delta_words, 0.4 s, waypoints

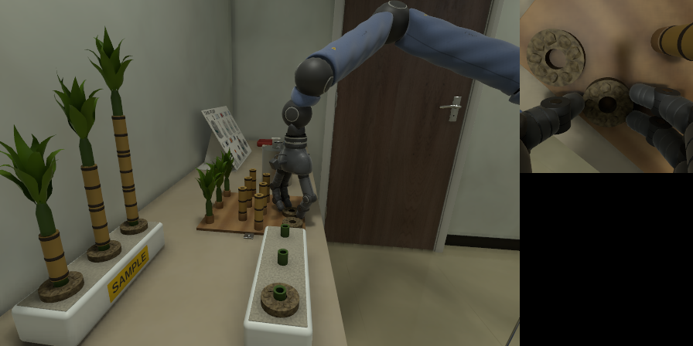R 96 316 697, 0 100 0, -58 0 82, 44, tips 0 -34 176, 15 33 178, -15 32 178. Base. Camera 344, 0 29 96, 100 -1 0

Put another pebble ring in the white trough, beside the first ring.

R right 1 up 20 near 2 tipaway 0 close 15t500512497i500491498m500491498 B500500500
